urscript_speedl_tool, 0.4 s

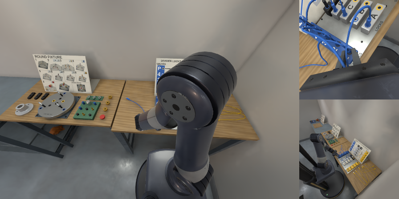R 68 603 313, 44 78 44, 70 0 -71, 20. Base. Camera 662, 0 78 63, 100 0 0

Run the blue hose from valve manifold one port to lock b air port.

speedl(in_tool([0.013, -0.003, -0.063, 0.00, 0.00, 0.00]), a=5)
rq_move(209)
set_base([0.000, 0.000, 0.000])
